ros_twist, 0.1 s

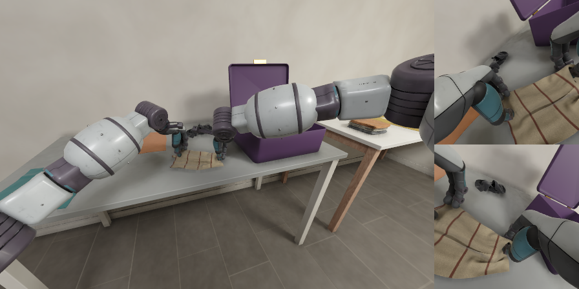R 870 -208 818, 7 4 -100, 89 -44 5, 0, tips 22 54 150, 30 71 154, 6 68 153. L 956 -41 836, 5 -8 -100, -89 44 -8, 35, tips 21 -31 153, 30 -86 155, 6 -85 154. Base. Head -16 28. Camera 278 -25 1210, 85 -24 -47, -28 -96 0

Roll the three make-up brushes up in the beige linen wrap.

right_twist: {linear: {x: 0.000, y: 0.000, z: 0.000}, angular: {x: 0.00, y: 0.00, z: 0.00}}
right_gripper: {position: 0.000}
right_thumb: {thumb_x: 0.000, thumb_y: 0.000, thumb_z: 0.000}
right_index: {index_x: 0.000, index_y: 0.000, index_z: 0.000}
right_middle: {middle_x: 0.000, middle_y: 0.000, middle_z: 0.000}
left_twist: {linear: {x: 0.000, y: 0.001, z: 0.016}, angular: {x: 0.07, y: 0.07, z: 0.00}}
left_gripper: {position: 0.043}
left_thumb: {thumb_x: 0.000, thumb_y: 0.036, thumb_z: 0.002}
left_index: {index_x: 0.000, index_y: -0.034, index_z: 0.001}
left_middle: {middle_x: 0.000, middle_y: -0.035, middle_z: -0.001}
cmd_vel: {linear: {x: 0.000, y: 0.000}, angular: {z: 0.00}}
head: {pan: 0.00, tilt: 0.00}
